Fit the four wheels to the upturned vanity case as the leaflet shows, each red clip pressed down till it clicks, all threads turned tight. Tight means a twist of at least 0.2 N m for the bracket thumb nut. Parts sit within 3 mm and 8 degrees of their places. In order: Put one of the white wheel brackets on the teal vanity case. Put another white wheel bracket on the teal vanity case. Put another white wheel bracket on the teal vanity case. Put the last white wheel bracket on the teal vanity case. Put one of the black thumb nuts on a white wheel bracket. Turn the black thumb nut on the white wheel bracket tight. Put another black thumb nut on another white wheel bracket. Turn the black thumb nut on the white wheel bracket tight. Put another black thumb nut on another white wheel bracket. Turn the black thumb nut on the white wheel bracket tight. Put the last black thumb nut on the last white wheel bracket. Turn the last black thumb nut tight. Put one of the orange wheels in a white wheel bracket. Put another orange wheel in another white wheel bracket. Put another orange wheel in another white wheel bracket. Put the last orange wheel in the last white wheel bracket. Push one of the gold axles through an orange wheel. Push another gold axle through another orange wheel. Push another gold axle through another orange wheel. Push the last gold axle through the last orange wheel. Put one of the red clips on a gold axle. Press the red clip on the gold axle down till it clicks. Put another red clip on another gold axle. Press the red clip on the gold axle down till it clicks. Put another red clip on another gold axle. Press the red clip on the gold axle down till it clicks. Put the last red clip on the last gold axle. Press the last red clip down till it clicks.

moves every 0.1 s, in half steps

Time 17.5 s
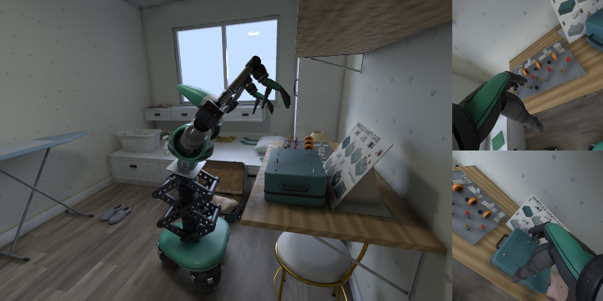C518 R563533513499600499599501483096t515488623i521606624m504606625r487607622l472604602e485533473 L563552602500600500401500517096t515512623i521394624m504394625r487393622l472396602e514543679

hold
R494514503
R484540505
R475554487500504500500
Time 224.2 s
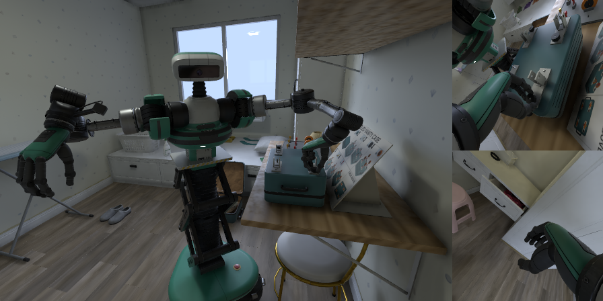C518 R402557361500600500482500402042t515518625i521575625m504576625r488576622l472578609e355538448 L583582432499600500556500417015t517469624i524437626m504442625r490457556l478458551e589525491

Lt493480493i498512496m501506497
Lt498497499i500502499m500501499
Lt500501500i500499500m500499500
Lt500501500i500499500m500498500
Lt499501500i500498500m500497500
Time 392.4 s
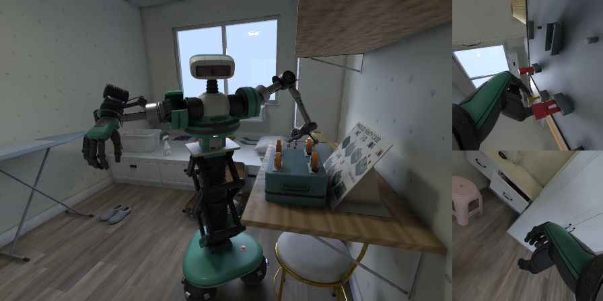C518 R413557401500600500481500402042t515518625i521575625m504576625r488576622l472578609e368537489 L614607618429557541450500413014t515474624i515433626m506457574r490459566l478461559e596503593

Lt500496500
Lt500496500i500506500
Lt500496500i500506500
Lt500496500i501506500
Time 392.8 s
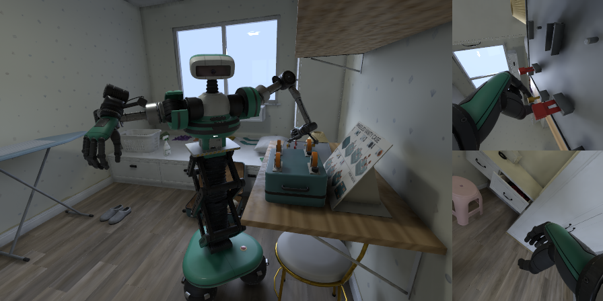C518 R413557401500600500481500402042t515518625i521575625m504576625r488576622l472578609e368537489 L614607618429558541450500413006t515469624i516440626m506457574r490459566l478461559e596503593

Lt500496500i501506500
Lt500498500i500504499
Lt501493498i501509497m500500498r500500499l501500499
Lt501487495i502514494m500500497r500500497l501500497
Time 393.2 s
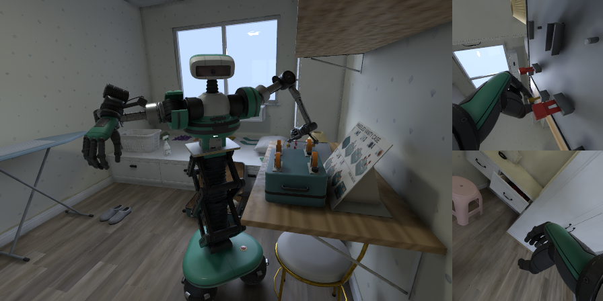C518 R413557401500600500481500402042t515518625i521575625m504576625r488576622l472578609e368537489 L614606618429558541450500413003t515468625i516443626m506457574r490460566l479461559e596503593

Lt502486495i503514494m500500497
Lt501485495i503515494m500500497r500500497l501500497
Lm500500497r500500497
Lt501486496m500500497l500499498
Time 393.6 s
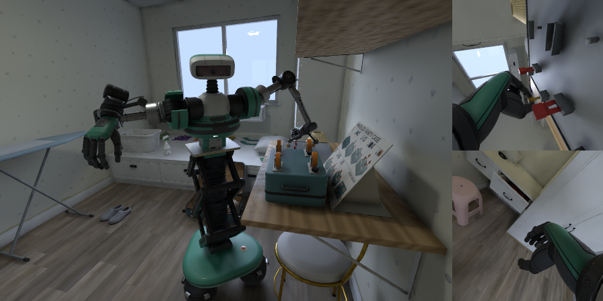C518 R413557401500600500481500402042t515518625i521575625m504576625r488576622l472578609e368537489 L614606618429557541450501413002t515467624i517443626m506456570r490460562l479461555e596503593

Lm500500497r500500497l500500498
hold
Lm500500497r500499497l500499498
hold
Lm500500497
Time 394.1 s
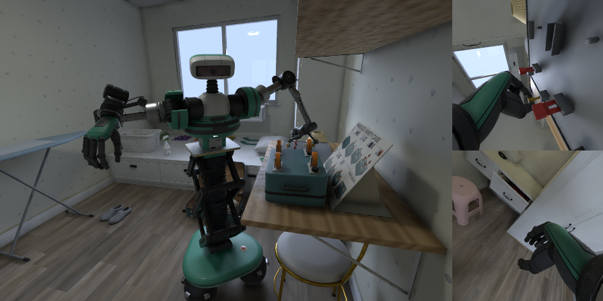C518 R413557401500600500481500402042t515518625i521575625m504576625r488576622l472578609e368537489 L614606618429557541450501413002t515466624i517443626m506456565r490459558l479460552e596503593

Lm500499498r499499498l500499499
hold
hold
L498476499m500500499r500498499l500499499
L499452493e476468510
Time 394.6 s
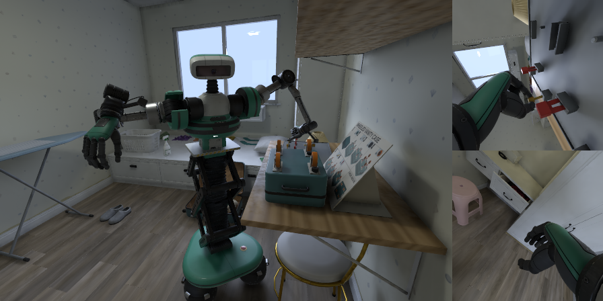C518 R413556401500600500481500402042t515518625i521575625m504576625r488576622l472578609e368537489 L614603618429558541450501413002t516467624i517443626m506455563r490457556l478458551e595502593

L498444467497502501500
L496448436494506503500
L495454417487514507500
L494460410482520508500
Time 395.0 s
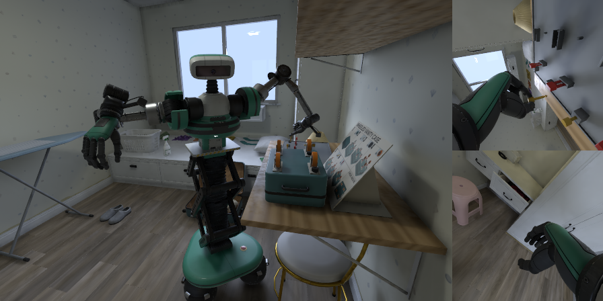C518 R413557401500600500481500402042t515518625i521575625m504576625r488576622l472578609e368537489 L613593604431559542444493418002t515466624i517443626m506455563r490457556l478458551e590495595

L495464417478524511500
L495468426477526513500
L494472431477526513500
L496472432475524512500t503486496
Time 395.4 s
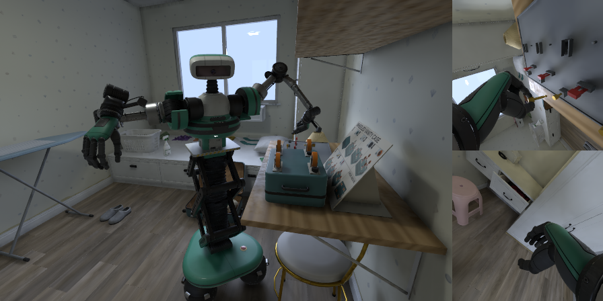C518 R413557401500600500481500402042t515518625i521575625m504576625r488576622l472578609e368537489 L612586587435561545430475433002t515466624i517443626m506455563r490457556l478458551e585491597

L497474430475524512500
L497474430476526510500
L495474429476526510500
L495474429475526512500
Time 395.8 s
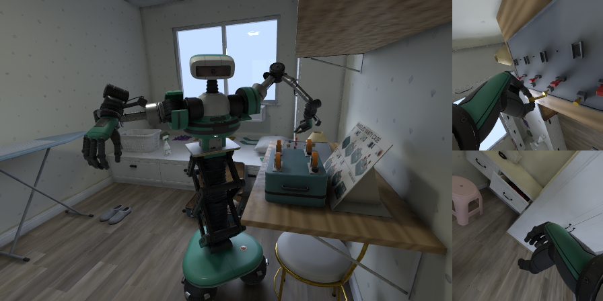C518 R413557401500600500481500402042t515518625i521575625m504576625r488576622l472578609e368537489 L612580572439564546421459454002t516467624i517443626m506455563r490457556l478458551e583491599

L496476432475524512500
L496476432474524511500
L495478429474526511500
L495478429475526512500
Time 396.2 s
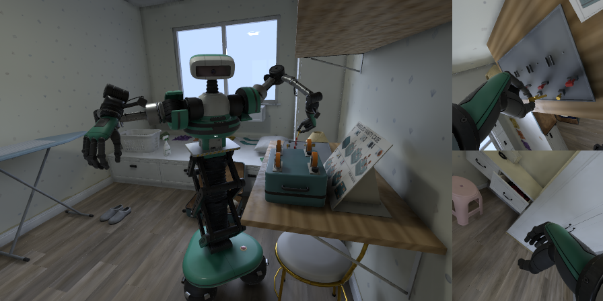C518 R413557401500600500481500402042t515518625i521575625m504576625r488576622l472578609e368537489 L611575556443569545419446479002t516467624i517443626m506455563r490457556l478458551e585494601

L497478430475524512500
L497478430476524510500
L495478429476526510500
L497478430475526512500
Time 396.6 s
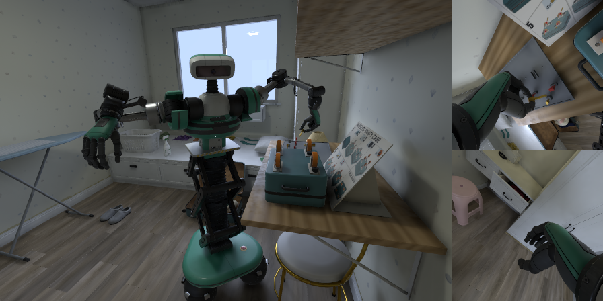C518 R413557401500600500481500402042t515518625i521575625m504576625r488576622l472578609e368537489 L611570540446572543422438505002t516467624i517443626m506455563r490457556l478458551e589500600

L497480430475526512500
L498480428474526511500
L496482427474524511500e533546481
L495482429476524510500
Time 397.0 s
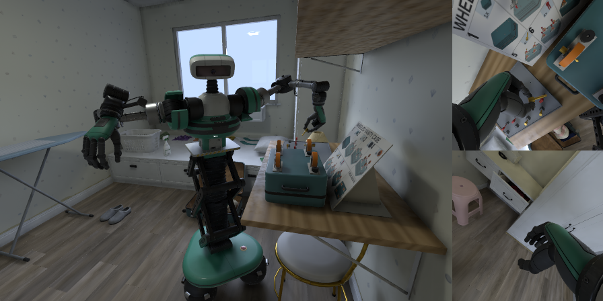C518 R413557401500600500481500402042t515518625i521575625m504576625r488576622l472578609e368537489 L610567526448576540429436529002t516467624i517443626m506455563r490457556l478458551e596508597

L497482430476526510500
L498484428475526512500
L498484428474526511500
L498484428475526509500
